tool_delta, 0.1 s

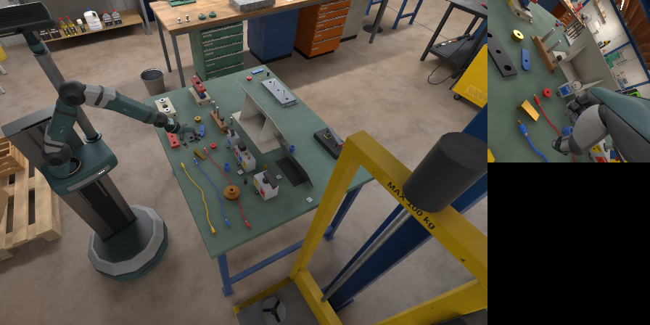R -291 1053 1002, 16 97 -20, 78 0 63, 44, tips 15 17 125, 21 76 125, 4 76 125. Base. Camera 1226, 0 77 63, 100 0 0

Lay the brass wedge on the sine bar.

R501500500500500500499t500500500i500500500 B532500513
